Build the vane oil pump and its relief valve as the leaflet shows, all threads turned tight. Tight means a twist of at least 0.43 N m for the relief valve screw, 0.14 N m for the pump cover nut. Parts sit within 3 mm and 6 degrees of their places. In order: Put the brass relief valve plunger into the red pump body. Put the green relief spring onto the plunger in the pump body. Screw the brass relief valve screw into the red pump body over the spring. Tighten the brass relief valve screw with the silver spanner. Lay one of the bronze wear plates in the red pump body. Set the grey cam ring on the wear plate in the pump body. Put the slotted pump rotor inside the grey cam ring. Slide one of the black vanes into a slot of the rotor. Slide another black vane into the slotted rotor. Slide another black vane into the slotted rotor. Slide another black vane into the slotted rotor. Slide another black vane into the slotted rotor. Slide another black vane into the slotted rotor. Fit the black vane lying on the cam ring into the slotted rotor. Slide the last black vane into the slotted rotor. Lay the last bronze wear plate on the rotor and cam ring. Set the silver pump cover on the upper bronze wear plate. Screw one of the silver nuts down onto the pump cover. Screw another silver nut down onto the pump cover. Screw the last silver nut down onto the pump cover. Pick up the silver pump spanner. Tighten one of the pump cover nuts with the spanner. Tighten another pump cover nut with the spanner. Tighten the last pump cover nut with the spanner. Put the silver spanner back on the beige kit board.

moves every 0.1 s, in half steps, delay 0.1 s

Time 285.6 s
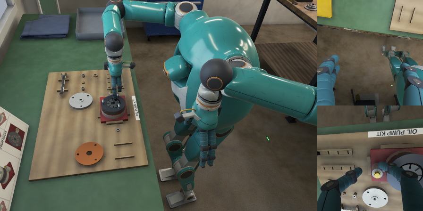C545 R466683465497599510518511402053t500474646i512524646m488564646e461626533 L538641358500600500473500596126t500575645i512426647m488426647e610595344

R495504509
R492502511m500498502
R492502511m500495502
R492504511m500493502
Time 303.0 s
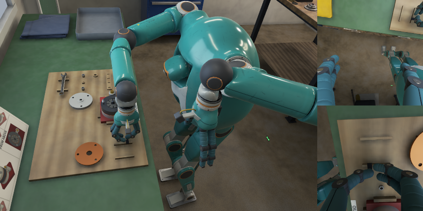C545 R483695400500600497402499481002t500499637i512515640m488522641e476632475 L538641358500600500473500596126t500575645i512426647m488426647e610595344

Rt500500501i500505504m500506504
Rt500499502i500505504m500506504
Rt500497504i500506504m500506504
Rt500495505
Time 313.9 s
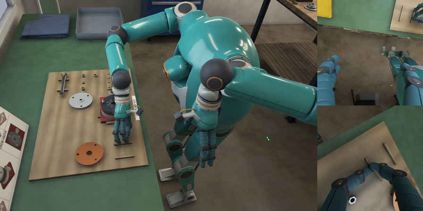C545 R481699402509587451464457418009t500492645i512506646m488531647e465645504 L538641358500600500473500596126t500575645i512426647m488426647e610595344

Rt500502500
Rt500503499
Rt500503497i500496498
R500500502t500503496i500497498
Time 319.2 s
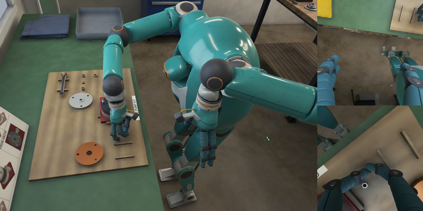C545 R479699409515599492460499408009t500488639i512499644m488531647e469635487 L538641358500600500473500596126t500575645i512426647m488426647e610595344

R500500500498500502500
R500502500
R500504502498500502500
R500504502497500504500
R500502502497500504500
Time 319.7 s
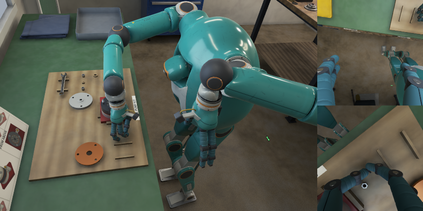C545 R479699409513599491460497408009t500488639i512499644m488531647e469636488 L538641357500600500473500596126t500575645i512426647m488426647e610595344

R500502500498500502500
hold
hold
hold
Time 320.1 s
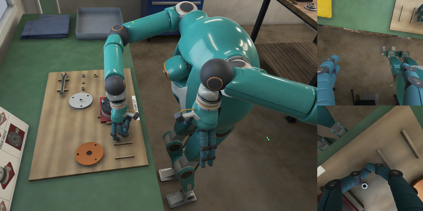C545 R479700409512599489460495408009t500488639i512499644m488531647e468636489 L538641358500600500473500596126t500575645i512426647m488426647e610595344

Rt500489507i500509505
Ri500511506
Rt500488507i500512506
Ri500505502
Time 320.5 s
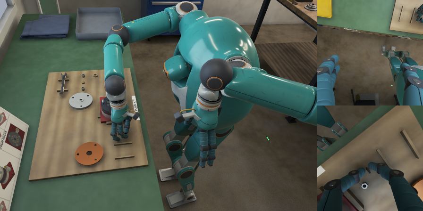C545 R479700409512599489460495408023t500479646i512508649m488531647e468636489 L538641358500600500473500596126t500575645i512426647m488426647e610595344

Rt500496502i500498499
Rt500498501i500495498
Rt500500499
Rt500501499
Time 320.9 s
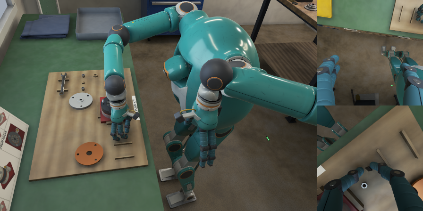C545 R479699409512599489460495408023t500478646i512506648m488531647e468636489 L538641357500600500473500596126t500575645i512426647m488426647e610595344

Rt500502497
Rt500503498
Rt500503498
Rt500500501i500500499
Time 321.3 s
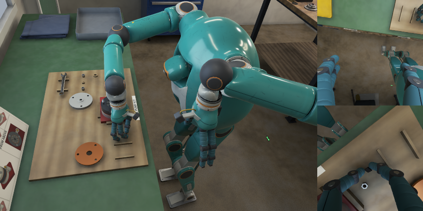C545 R479700409512599489460495408020t500481644i512505648m488531647e468636489 L538641358500600500473500596126t500575645i512426647m488426647e610595344

Rm500501499
hold
Rt500499501
Rt500499501
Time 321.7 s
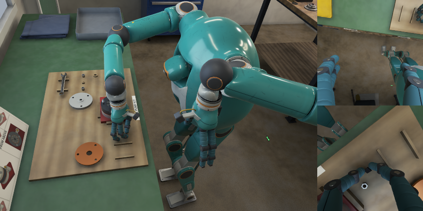C545 R479700409512599489460495408021t500480645i512505647m488531646e468636489 L538641358500600500473500596126t500575645i512426647m488426647e610595344

Rt500498501m500500501
R500500502t500497501
hold
R500498502t500497501
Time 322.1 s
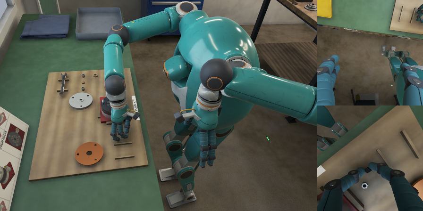C545 R479700409512599489460495408022t500479646i512505647m488532647e468636489 L538641357500600500473500596126t500575645i512426647m488426647e610595344

R500498502t500498500
R497498504t500499500
Rt500501499i500500499
R500498502t500502500i500501499
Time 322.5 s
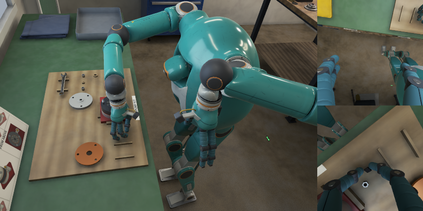C545 R479699409512599489460495408023t500477646i512505647m488531647e468636490 L538641358500600500473500596126t500575645i512426647m488426647e610595344

R500498502
R497498504t500501500
R497498504
hold
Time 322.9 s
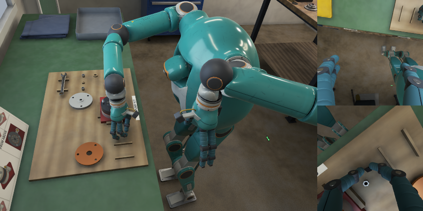C545 R479699410512599489460495408022t500479646i512506646m488531647e468635490 L538641357500600500473500596126t500575645i512426647m488426647e610595344

R499500504
hold
hold
hold
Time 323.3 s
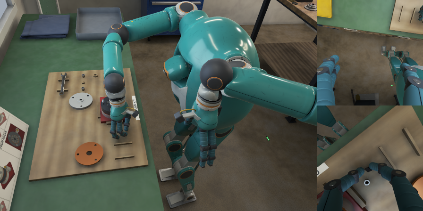C545 R478699411512599489460495408022t500479646i512506646m488531647e467635491 L538641358500600500473500596126t500575645i512426647m488426647e610595344

hold
R498500500
R498500502
R499498504
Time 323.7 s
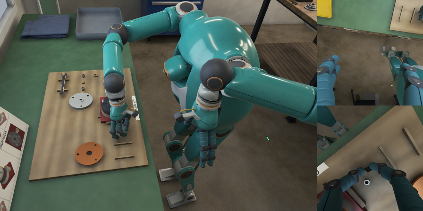C545 R478699411512599489460495408022t500479646i512506646m488531647e467635491 L538641357500600500473500596126t500575645i512426647m488426647e610595344

R499498504
hold
R500500502
R499500504
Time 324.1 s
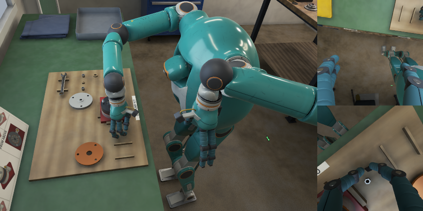C545 R478698411512599489460495408022t500479646i512506646m488531647e467635492 L538641357500600500473500596126t500575645i512426647m488426647e610595344

R497500504
R497500504
R499498504
hold
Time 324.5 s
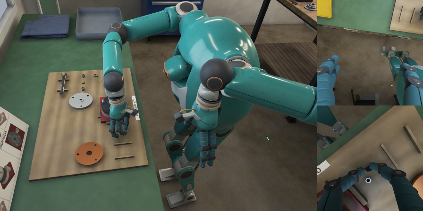C545 R478698412512599489460495408022t500479646i512506646m488531647e467635492 L538641357500600500473500596126t500575645i512426647m488426647e610595344

R500498502
R497498504
hold
R497500504
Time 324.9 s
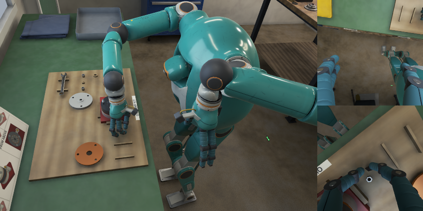C545 R477698413512599489460495408022t500479646i512506646m488531647e467635493 L538641358500600500473500596126t500575645i512426647m488426647e610595344

R499500504
R499498504
hold
hold
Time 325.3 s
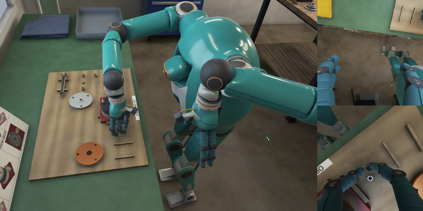C545 R477698413512599489460495408022t500479646i512506646m488531647e466635494 L538641358500600500473500596126t500575645i512426647m488426647e610595344

R500500500
hold
hold
R498500502
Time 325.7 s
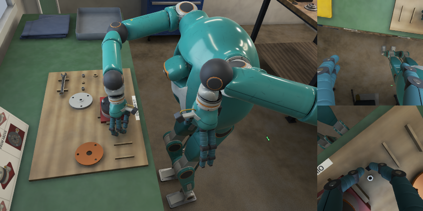C545 R477698413512599489460495408022t500479646i512506646m488531647e466635494 L538641357500600500473500596126t500575645i512426647m488426647e610595344

R497500504
R499500504
R499498504
hold
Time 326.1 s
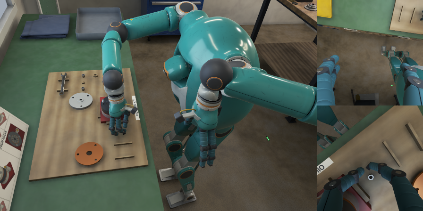C545 R477698414512599489460495408022t500479646i512506646m488531647e466635494 L538641358500600500473500596126t500575645i512426647m488426647e610595344

R497498504
R497498504
R499498504
R499498504
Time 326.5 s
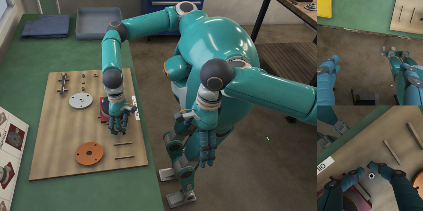C545 R477697415512599489460495408022t500479646i512506646m488531647e466635495 L538641358500600500473500596126t500575645i512426647m488426647e610595344

R497498504
R497498504
R499498504
R499498504
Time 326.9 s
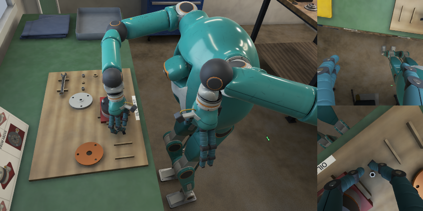C545 R476697416512599489460495408022t500479646i512506646m488531647e465634496 L538641357500600500473500596126t500575645i512426647m488426647e610595344

R497498504
hold
R500498502
hold
hold
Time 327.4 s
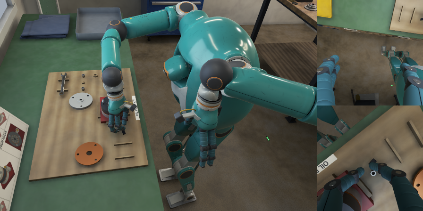C545 R476696416512599489460495408022t500479646i512506646m488531647e465634497 L538641358500600500473500596126t500575645i512426647m488426647e610595344

hold
R500484500
R500470500
R500474500
hold
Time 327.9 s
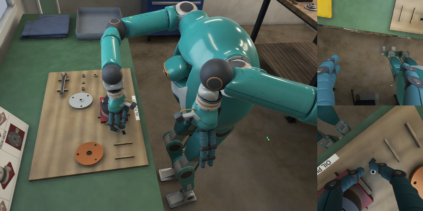C545 R476692416512599489460495408022t500479646i512506646m488531647e465632497 L538641358500600500473500596126t500575645i512426647m488426647e610595344

hold
hold
Rt500469500i500542502m500521500
Rt500462500i500547502m500524500
Rt500459500i500558499m500535499
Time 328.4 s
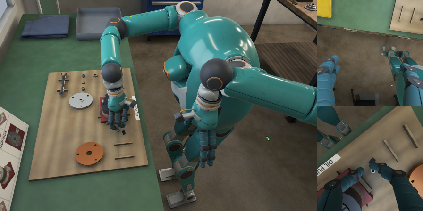C545 R476692416512599489460495408047t500466647i512522649m488540648e465632497 L538641357500600500473500596126t500575645i512426647m488426647e610595344

Rt500467498i500539498m500524499
Ri500525498m500516500
Rt500491499i500512498
Rt500497500m500506500
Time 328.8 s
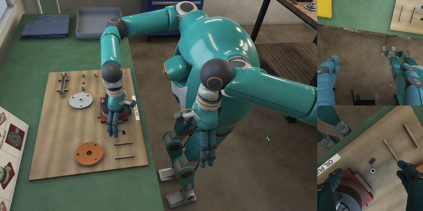C545 R476692416512599489460495408126t500427646i512571647m488569647e465632497 L538641357500600500473500596126t500575645i512426647m488426647e610595344

Rt500498500m500504499
hold
Rt500499500
R500480500t500509500i500491500m500492500
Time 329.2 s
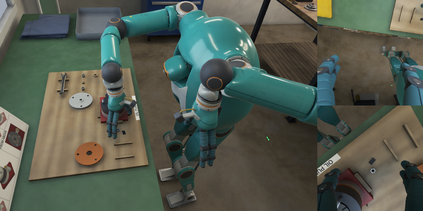C545 R476692416512599489460495408126t500424645i512574646m488573647e465632497 L538641357500600500473500596126t500575645i512426647m488426647e610595344

R500446500t500513500i500488500m500488500
R500424500500492502500i500488500m500488500e498452500
R502432500500480502500t500509499i500489499m500489499e501454494
R502454498502460502500t500507500i500489500m500489500
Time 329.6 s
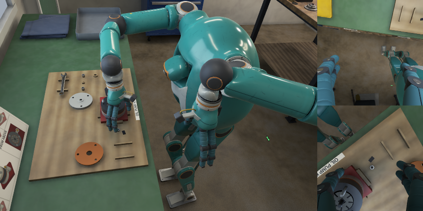C545 R476680416511599490464494407107t500437646i512561647m488561647e464624496 L538641358500600500473500596126t500575645i512426647m488426647e611595344

R501478496503434505500t500506500i500488500m500488500
R503494492503416505500t500506500i500488500m500488500
R503498492501410506500t500507500i500488496m500488496
R505500495499408506500t500508499i500488491m500488491
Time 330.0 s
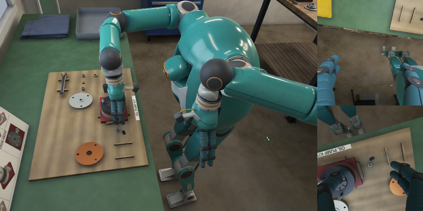C545 R477676416512599497513496401086t500444646i512548646m488548647e467622491 L538641357500600500473500596126t500575645i512426647m488426647e610595344

R503500496499410506500t500508500i500487485m500487486e509490479
R503500496499410506500t500509498i500488488m500488488
R503500494497410506500t500509494i500489492m500489492
R505502495497408506500t500510491i500490497m500490497
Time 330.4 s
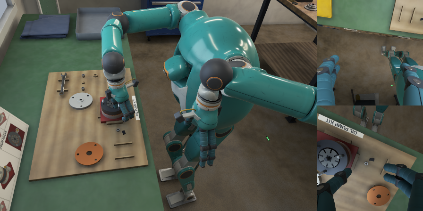C545 R477676415507600503572497431060t500454645i512531632m488531633e468621487 L538641358500600500473500596126t500575645i512426647m488426647e610595344

R505500497497410506500t500511488i500490499m500491499
R505500497495410503500t500511489i500495500e500494498
R503500496493410503500t500509493i500495500m500494500
R503504496494414501500t500507497i500495500m500495500
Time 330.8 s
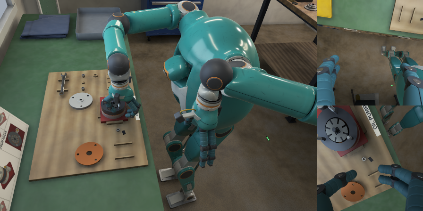C545 R478676414501600503599499490036t500468632i512522631m488522631e469621486 L538641357500600500473500596126t500575645i512426647m488426647e610595344

R503512496496422501500t500506499i500496500
R502528498498446502500t500506500
R500542500498474500500t500507500
R500550500
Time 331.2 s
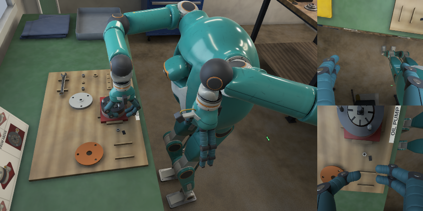C545 R478680413499600500593501537025t500475630i512518631m488518631e468624487 L538641357500600500473500596126t500575645i512426647m488426647e610595344

R500554500t500505500
R500558500t500502499i500497499m500497499
R500558500t500502500i500499500m500500499e502526498
R500544500i500500499
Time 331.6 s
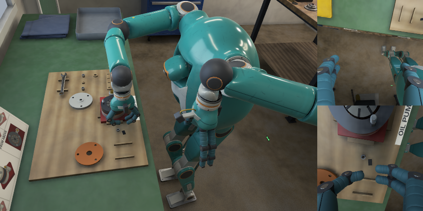C545 R478692413500600500592500538019t500481630i512517631m488517631e469631487 L538641358500600500473500596126t500575645i512426647m488426647e610595344

R500522500i500501500m500501500
hold
hold
hold
R500514500
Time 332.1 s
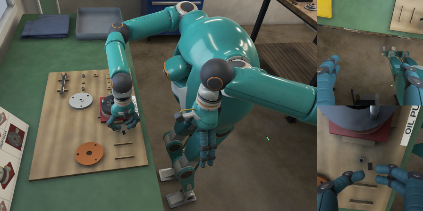C545 R478696413500600500592500538018t500481630i512517630m488517630e469632487 L538641358500600500473500596126t500575645i512426647m488426647e610595344

R500528500
R500532498500500502500
R500526498
R502520500
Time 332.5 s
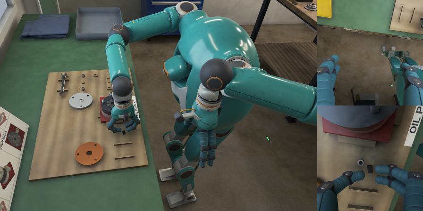C545 R478702413499600499592501538018t500481630i512517630m488517630e469635487 L538641358500600500473500596126t500575645i512426647m488426647e610595344

R502514500
R500508500
hold
hold
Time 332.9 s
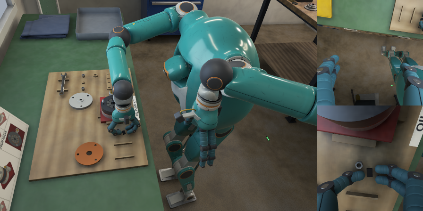C545 R478704413499600499592501538018t500481630i512517630m488517630e470637487 L538641357500600500473500596126t500575645i512426647m488426647e610595344

R500500500
Rt500505499i500496500m500496500
Ri500495500m500495500
hold
Rt500504500i500495500m500495500
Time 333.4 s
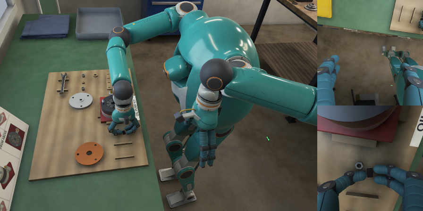C545 R478704413499600499592501538010t500486629i512513630m488513630e470637487 L538641357500600500473500596126t500575645i512426647m488426647e610595344

Ri500495500m500495500
Rt500503500i500495500m500495500
Rt500503500i500495500m500495500
Rt500500499i500499499m500499499
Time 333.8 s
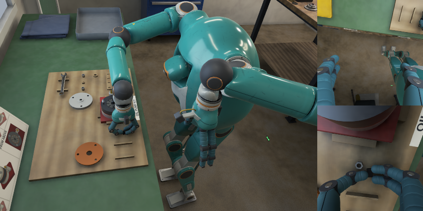C545 R479704413499600499592501538005t500487630i512510632m488510632e470636487 L538641358500600500473500596126t500575645i512426647m488426647e610595344

Rt500503497i500498498m500498498
Ri500498497
Rt500505497i500496498m500497498
Rt500504498
hold
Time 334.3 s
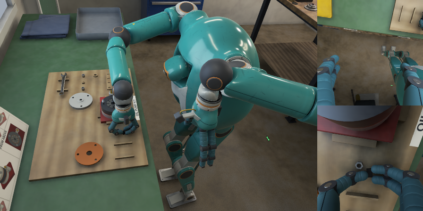C545 R478704413499600499592501538005t500487629i512510631m488510631e470637487 L538641357500600500473500596126t500575645i512426647m488426647e610595344

hold
R500494500
R500486500
R500482500
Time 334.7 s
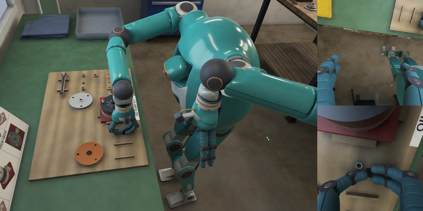C545 R478703413499600499592501538005t500487629i512510631m488510631e469636487 L538641357500600500473500596126t500575645i512426647m488426647e610595344

R500482500
R500482500
R500484500
hold
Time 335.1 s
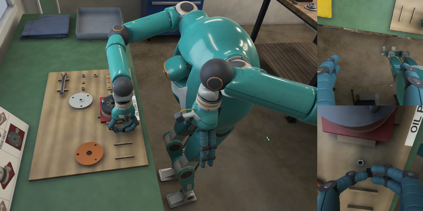C545 R478700413499600499592501538005t500487629i512510631m488510631e469634487 L538641357500600500473500596126t500575645i512426647m488426647e610595344

R500496500
hold
hold
R501476496
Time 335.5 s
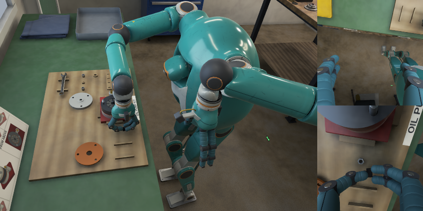C545 R479699413499600499592501538005t500487629i512510631m488510631e469634487 L538641357500600500473500596126t500575645i512426647m488426647e610595344

R504456488500502500500
R513468466498514500500
R523496445498524498500
R523514441498524498500
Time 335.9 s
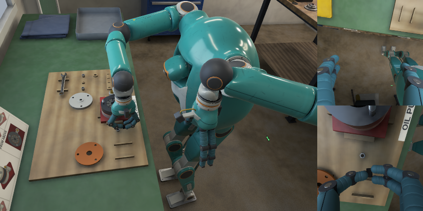C545 R480693408499600499595501532005t500487629i512510631m488510631e472631481 L538641358500600500473500596126t500575645i512426647m488426647e610595344

R518520452498520500500
R508526473
R504526490498504500500e507508491
R500518498
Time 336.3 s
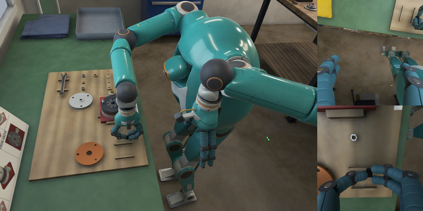C545 R483697400500600498598501521005t500487629i512510631m488510631e477634475 L538641357500600500473500596126t500575645i512426647m488426647e610595344

hold
hold
hold
R500504500
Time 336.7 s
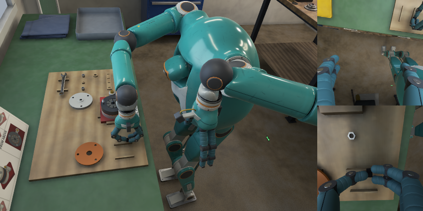C545 R484699400500600497598500520005t500487629i512510631m488510631e477634475 L538641357500600500473500596126t500575645i512426647m488426647e610595344

R500508500
R500508500
R500508500
R500510500
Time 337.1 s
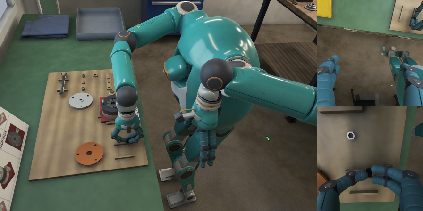C545 R483701400500600497598500520005t500487629i512510631m488510631e477635475 L538641357500600500473500596126t500575645i512426647m488426647e610595344

R500510500
R500506500502500502500
hold
R500498500500500500500
